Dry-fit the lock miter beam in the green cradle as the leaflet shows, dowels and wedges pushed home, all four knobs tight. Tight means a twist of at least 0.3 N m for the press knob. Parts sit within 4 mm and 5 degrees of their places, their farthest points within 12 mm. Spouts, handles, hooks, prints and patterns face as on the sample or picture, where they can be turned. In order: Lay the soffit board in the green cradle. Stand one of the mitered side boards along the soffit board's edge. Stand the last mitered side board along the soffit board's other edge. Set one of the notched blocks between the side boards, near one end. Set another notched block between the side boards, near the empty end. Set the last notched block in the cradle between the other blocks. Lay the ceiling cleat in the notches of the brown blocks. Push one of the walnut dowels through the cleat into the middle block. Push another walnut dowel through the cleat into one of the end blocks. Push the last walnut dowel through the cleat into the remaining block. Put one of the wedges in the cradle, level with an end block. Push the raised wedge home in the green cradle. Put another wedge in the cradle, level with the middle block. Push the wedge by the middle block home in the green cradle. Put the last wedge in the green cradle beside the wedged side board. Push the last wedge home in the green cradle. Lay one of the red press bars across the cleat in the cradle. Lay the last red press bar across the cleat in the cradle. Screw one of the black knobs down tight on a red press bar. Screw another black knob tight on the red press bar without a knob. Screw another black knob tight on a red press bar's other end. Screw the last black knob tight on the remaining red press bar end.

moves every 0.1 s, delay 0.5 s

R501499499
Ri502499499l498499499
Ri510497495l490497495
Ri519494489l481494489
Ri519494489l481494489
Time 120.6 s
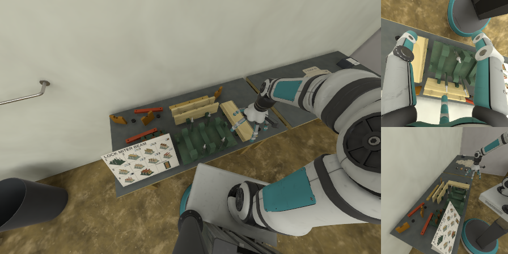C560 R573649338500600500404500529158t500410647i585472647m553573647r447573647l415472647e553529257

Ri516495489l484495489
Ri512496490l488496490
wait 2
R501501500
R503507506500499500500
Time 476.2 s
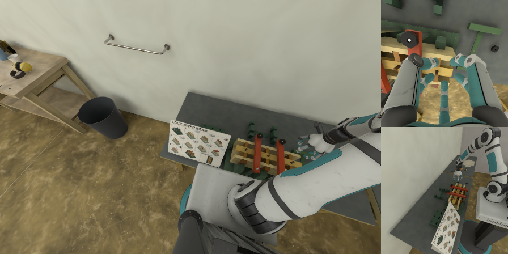C560 R659676312500600500546500411048t500468646i531490647m519526647r481525647l470491647e592545275

B479461501
B481466500
B485473500
B489479500
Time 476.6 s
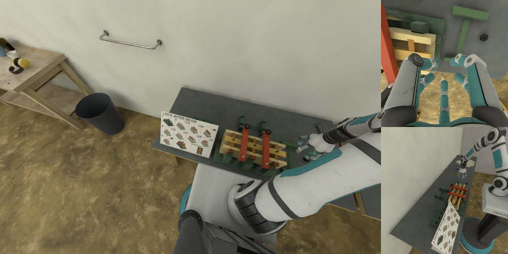C560 R659676313500600500546501411048t500468646i531490647m519526647r481525647l470491647e594545274

R498499501 B493487500
B497494500
hold
hold
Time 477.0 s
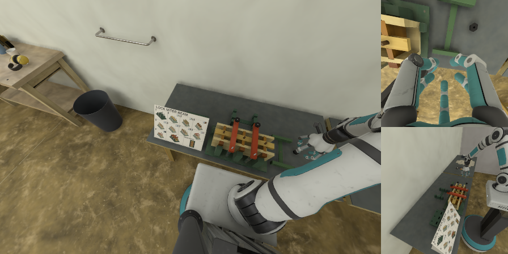C560 R658676313499600501546501411048t500468646i531490647m519526647r481525647l470491647e593545274

hold
hold
R503505496500495500500t500499500r500501500l500499500
R506510493500490500500
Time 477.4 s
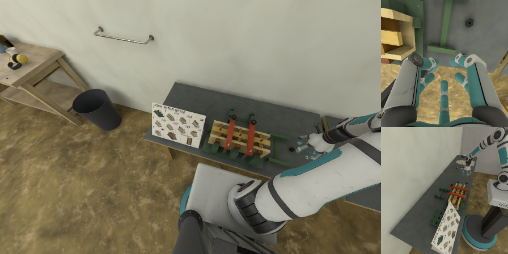C560 R658676313500600501546501411048t500468646i531490647m519526647r481525647l470491647e593545274

R508512492500482500500
R508511493500476500500
R507512494500471500500
R507512493500469500500
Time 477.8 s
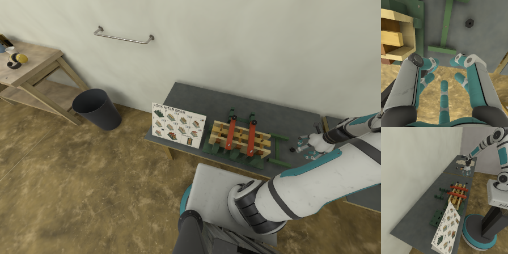C560 R659677312500600500549500413048t500468646i531490647m519526647r481526647l470491647e595545273

R507512492500468499500
R508511493501468499500
R507511493501468500500
R507512493500468500500
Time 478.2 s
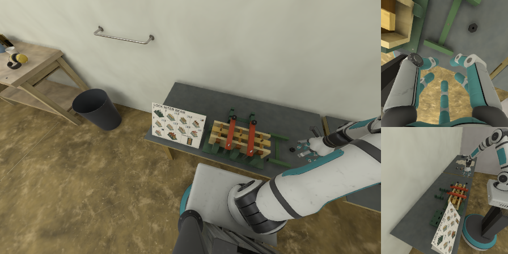C560 R663682310499600500575501433049t500468646i531490647m519526647r481526647l470490647e599549274

R507512493500468500500
R507512493500468500500
R507512493500468499500
R507512493500468499500
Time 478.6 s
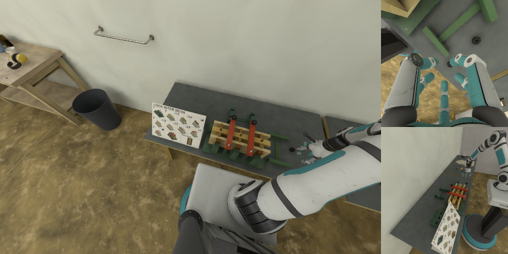C560 R666688307499600500598501480049t500467646i531490647m519526647r481526647l470490647e603552274

R506511493500468500500
R506512493500468500500
R507512494500467500500
R507512494500467500500
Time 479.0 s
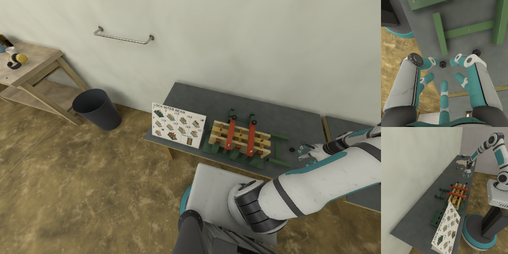C560 R670694304500600500596500528049t500467646i531490647m519526647r481526647l470490647e607556274

R507512493500468499500
R506513493500468499500
R506512493500468500500
R506512494500468500500
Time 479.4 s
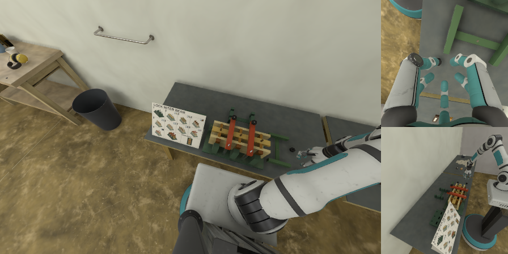C560 R673699302499600500576501565049t500467646i531490647m519526647r481526647l470490647e611560274

R506512494501468500500
R505513494500468500500
R506512494500468499500
R506513494500468499500
